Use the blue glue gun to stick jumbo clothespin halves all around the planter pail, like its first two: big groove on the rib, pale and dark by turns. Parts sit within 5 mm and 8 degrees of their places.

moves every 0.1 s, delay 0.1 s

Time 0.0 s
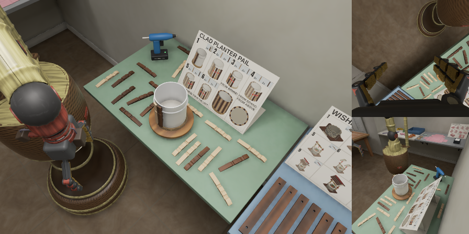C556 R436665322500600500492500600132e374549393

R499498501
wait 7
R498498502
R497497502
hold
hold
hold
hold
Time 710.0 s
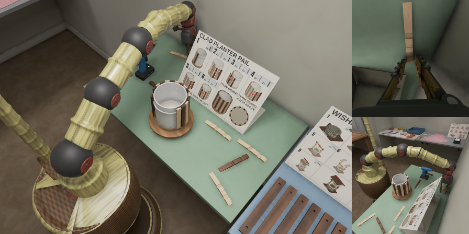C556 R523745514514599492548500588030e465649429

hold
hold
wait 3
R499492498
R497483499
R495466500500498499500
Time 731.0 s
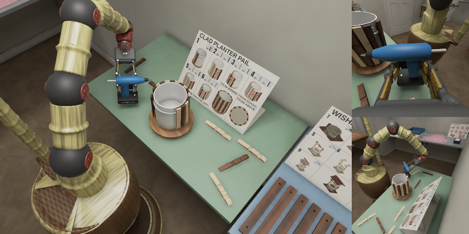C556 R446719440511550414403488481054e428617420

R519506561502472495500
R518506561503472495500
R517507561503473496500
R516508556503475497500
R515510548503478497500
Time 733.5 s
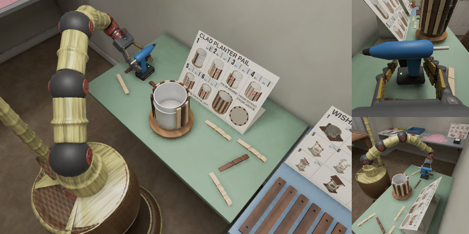C556 R460732488568550446438500422080e414639436

hold
R497496501
R492493505
R485489511
R479485515
R474480518
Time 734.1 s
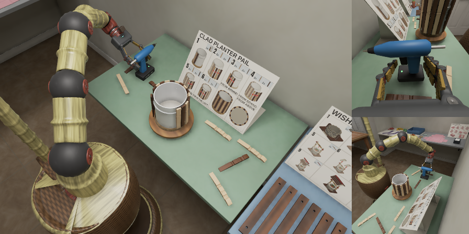C556 R456729491568550446438500422080e413641437

R470480518502501502460
R468485511507505508460
R469493499514509515460
R474500487521512522500
R476507478526515526460
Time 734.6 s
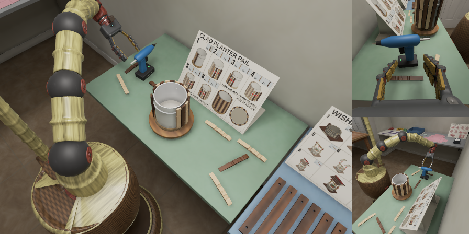C556 R441723498559561448433501426077e408639436

R477511474529516526466
R477513475530516524500
R478514477529516522500
R482518480525513518500
R488521484519510514500
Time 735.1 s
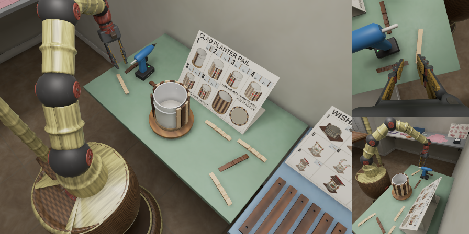C556 R429729487516596479416502446036e417607412

R493519490511506508500
R498514496
R500507498
hold
Re500497505
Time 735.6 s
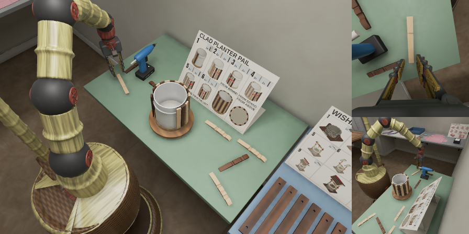C556 R425738483502600496411500455036e420603405

hold
R500499498
hold
hold
R500499498501500500496
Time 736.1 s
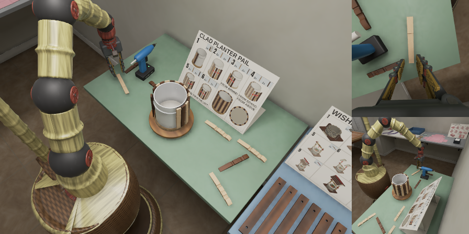C556 R425738483502600496411500455036e420602405

R500502498
R499506498
R499510498
R500512498
R500510498
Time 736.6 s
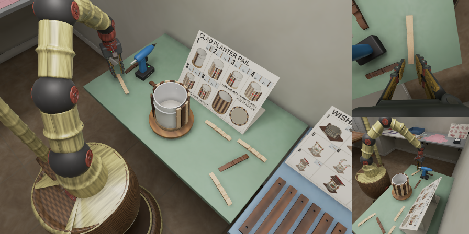C556 R425740483502600496411500455032e420603406

R500506498
hold
R500499498
R500498499500500500484
hold
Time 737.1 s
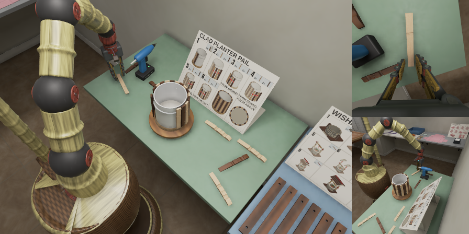C556 R425745483502600496411500455032e420604407

R500498499
hold
hold
hold
hold
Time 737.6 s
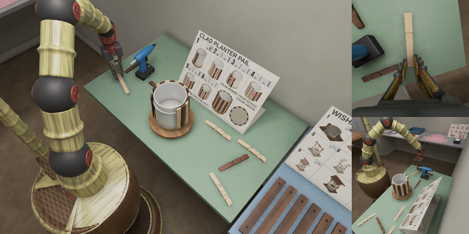C556 R425745483502600496411500455019e420604407

hold
R501493498
R502486496499499499500
R507481489494496496500
R512481478487492493500
R519487466480487488500
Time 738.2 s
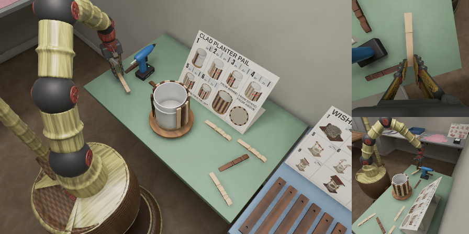C556 R426740481505600493412501453018e420603406

R524493457475484483500
R528496453474482479500
R529495452475481477500
R529495451476481475500
R529495451477481473500
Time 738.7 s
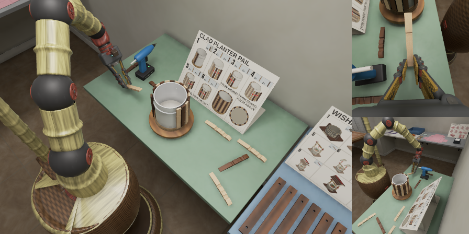C556 R439737460539584461429500430018e414606410

R529495452479481471500
R529495453481481470500
R528494454483481469500
R528495454486481469500
R528495459489483472500
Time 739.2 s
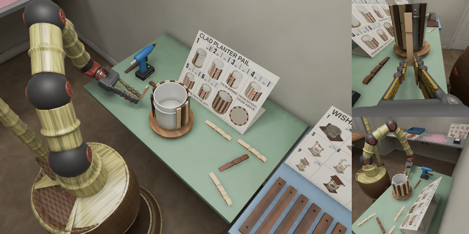C556 R454735436584537460456500410018e403616416

R528496466492486477500
R523497477496492485500
R516499486498496493500
R508498494
R502498497500500499500
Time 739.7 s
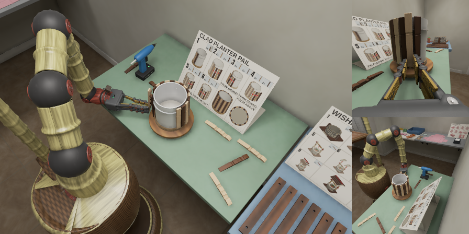C556 R466734421597502476476500403018e402629422

hold
R500499499
hold
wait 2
R501499498
Re498503509
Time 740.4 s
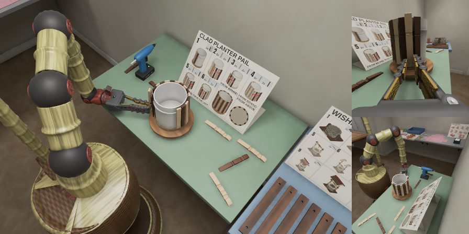C556 R467734421597501476476500403018e402629422

R500499499
hold
hold
R502500497
R504501495
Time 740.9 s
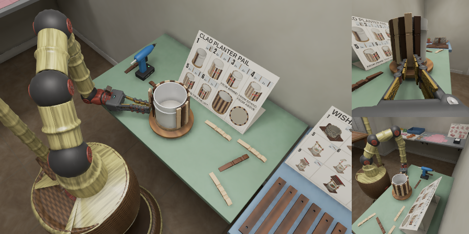C556 R467734421597501476476500403018e402629423

R505501495499500499500
R505500496
R504499498
hold
R501498498
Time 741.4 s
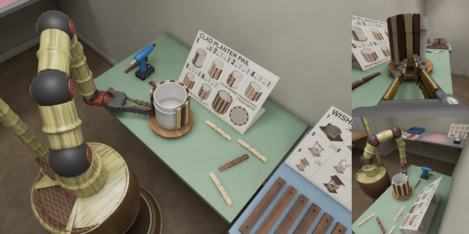C556 R469735420597500476476500403018e404631424

R501499498
R502499498
hold
R502498498
hold
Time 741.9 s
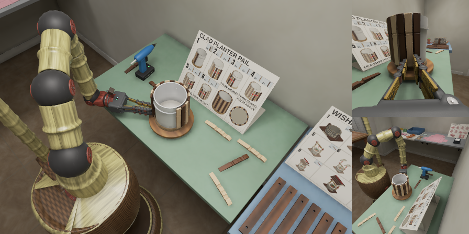C556 R470735419597500476476500403018e404631424

hold
R501499499
hold
hold
hold
hold
hold
hold
R501498498
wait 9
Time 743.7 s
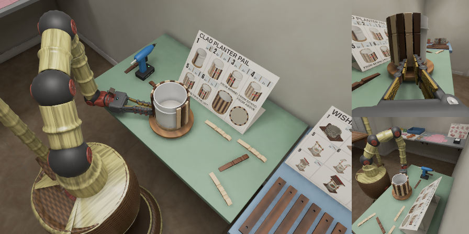C556 R470735419597500476476500403018e405631424

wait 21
R500499499501500500509
hold
hold
hold
hold
hold
hold
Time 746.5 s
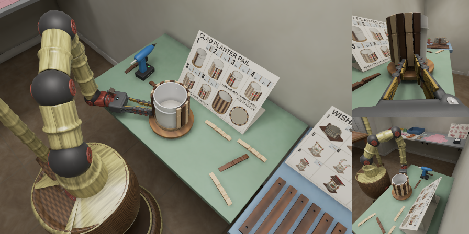C556 R470735419597500476476500403028e405631424

hold
R499498499
R496498499
R490498501
R481498504
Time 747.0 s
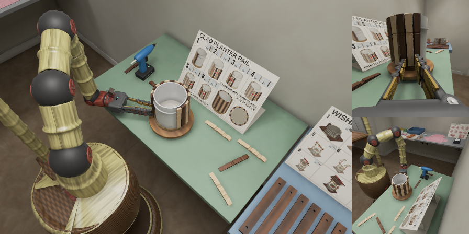C556 R469735419597500476476500403028e404631424

R477498505
R478499504
R485499502
hold
hold
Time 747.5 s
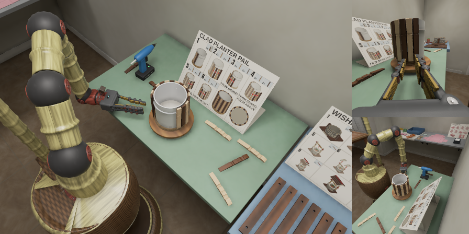C556 R459735422597500476476500403028e396631423

hold
hold
R499491494501503505472
R498481489503506510500
R498468481506510517500
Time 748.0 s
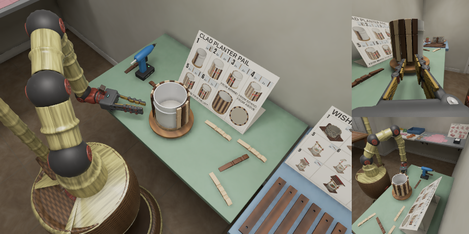C556 R459733421596505473473500404028e397629422

R497459475508514522500
R496454472510516525500
R496452472512517525500
R497452473514519526500
R500452474518521528500
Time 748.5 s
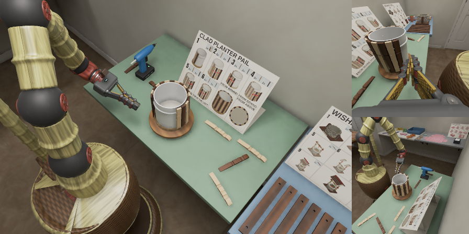C556 R458714410580542458453501411000e409593389

R506457479521521528500
R515468489523521526500
R521479499523521524500
R525486505524520522500
R527489507526519519500
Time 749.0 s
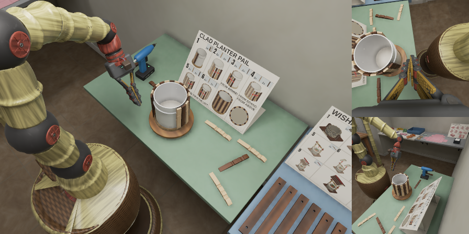C556 R464695402527590466422500437000e419577344

R527493505526519516500
R523500504522516511500
R517508504517512507500
R507515504509508503500
R500517503503506500500
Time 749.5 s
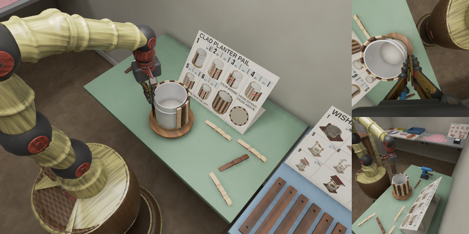C556 R476696406499600500408499462000e417576336

R497513503500506499500
R497506504500508499500
R497500506500510499500
R498499507500511500500
R498499509500513500500
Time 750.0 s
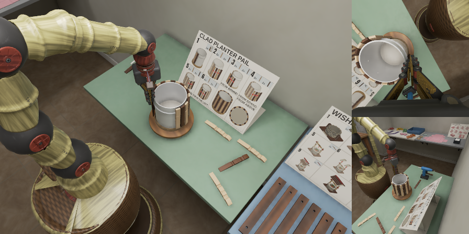C556 R475701409500600500403500475000e419576339

R498499510500516500500
R499499512500517500500
R500499512501518500500
R501498512501518500500
R501498511501517500500
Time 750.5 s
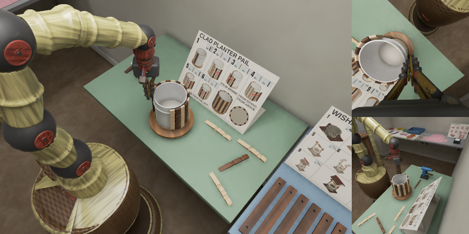C556 R474701415500600500400500505000e422577343

R502498510500514500500
R502499507500511500500
R501499504501507500500
R501498501501504500500
R500496498
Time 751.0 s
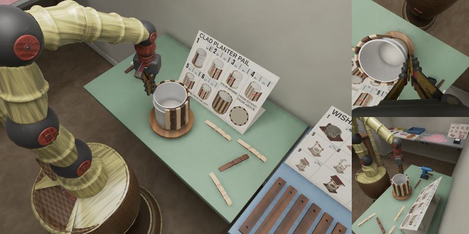C556 R475701420500600500403500525000e424577346

R500492497
R500483497
R504474499
R513467505
R523466512
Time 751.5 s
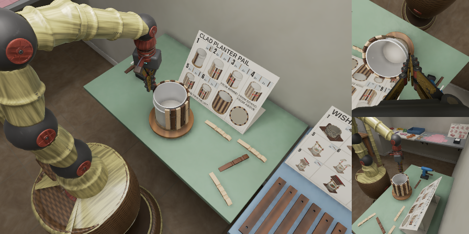C556 R476693420500600501403500526000e422577343

R534467519
R541470523
R542472523
R538474520
R528480515
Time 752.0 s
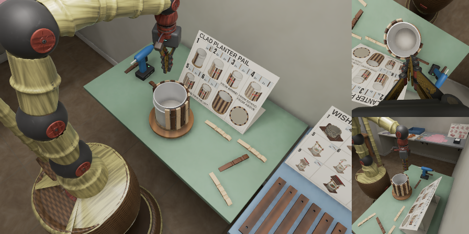C556 R493678430500600500403499526000e430577352

R518487509
R508493503
hold
hold
hold
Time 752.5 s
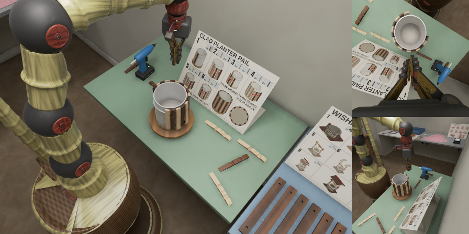C556 R501672434500600500403500526000e434579357

R496502507500501500540
R491504516500503500500
R483509530500505500500
R477511542500507500500
R472514550500509500500
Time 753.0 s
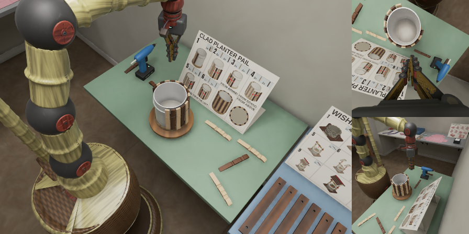C556 R496675444500600500405500531000e435580361

R471515552501510500500
R470515552501509500500
R470515552501509500500
R471515552501509500500
R471515552501509500500
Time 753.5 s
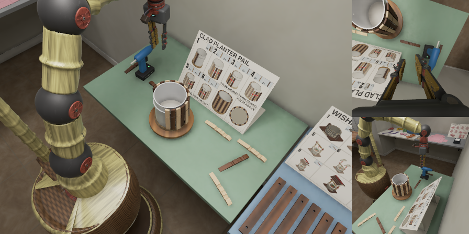C556 R481684472501600499412501547035e437586378

R471515552502509500500
R470515553502510501500
R470515553502510501500
R471516552501509500500
R474519547501508500500
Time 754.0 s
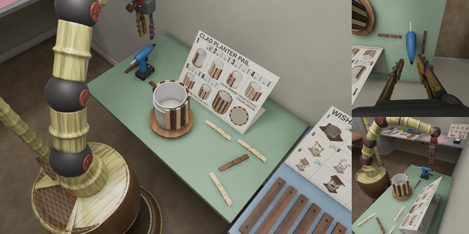C556 R465693501500600499421500561040e436598400

R477525541501507500500
R485537527502505500500
R492549514
R498557503
R500559499
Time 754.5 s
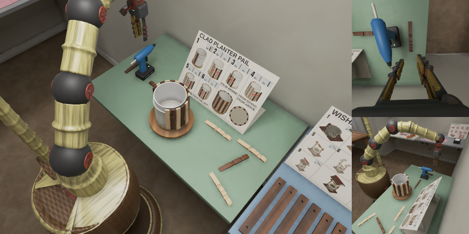C556 R457709517501600499427501568040e434612417

R501555498
R501546498
R501531497
R501517497
R501505498
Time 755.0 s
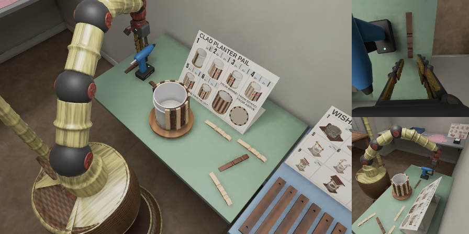C556 R456736517500600500426500568040e436621423

hold
hold
R500498499500501500500
hold
hold
hold
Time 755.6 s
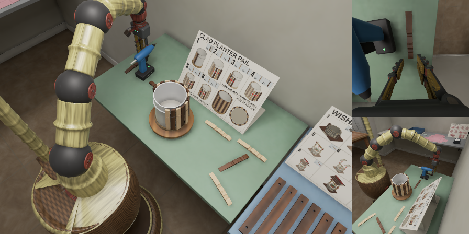C556 R457737517500600500427500568040e436622423

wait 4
R500502499500500500490
R500508499
R499514499500499500500
R499516499
R500513499
R500508499
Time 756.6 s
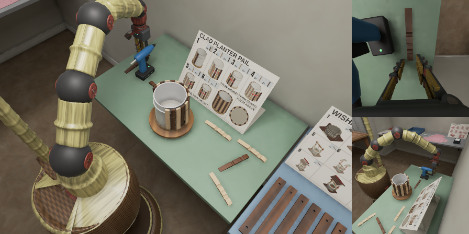C556 R456743517500600500426500568032e436625425

hold
hold
R500498498
R500499498500500500487
hold
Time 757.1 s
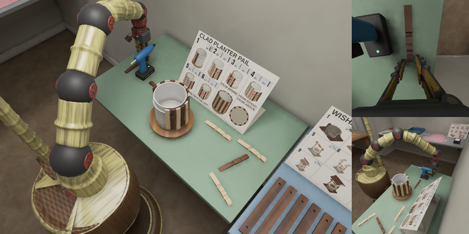C556 R456746517500600500426500568030e436626426

hold
hold
hold
hold
hold
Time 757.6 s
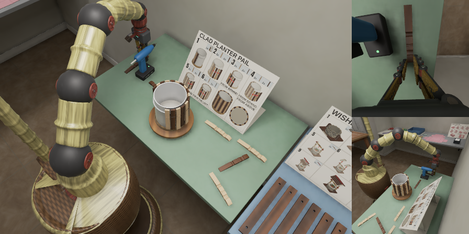C556 R457746517500600500426500568019e436626426

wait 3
R500491499
R500483499
R501467499
R501454499
R502441500
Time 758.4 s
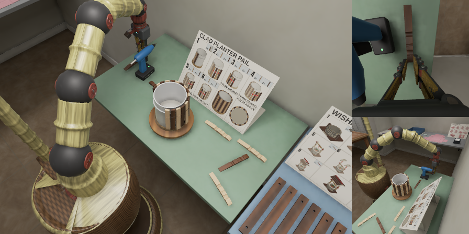C556 R457737517500600500426500568018e436623424

R502437501
R503434502
R503433502
R503432501
R502433501500500500500
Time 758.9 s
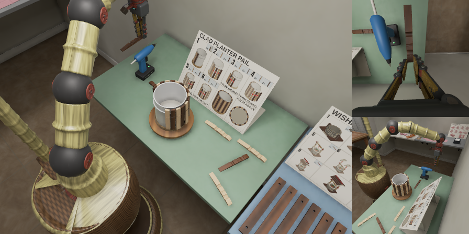C556 R458705518500600500426500568018e435613417

R501437499501498499500
R498444496503494498500
R492460491508486494500
R487475485513478491500
R482486480517474491500
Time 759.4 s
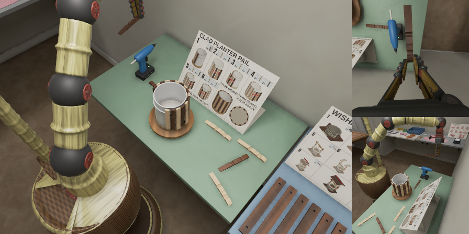C556 R456678517506599509418500557018e432604409

R481492479519471492500
R481497479520470493500
R481502480519472496500
R480505481518475499500
R480507481516477500500
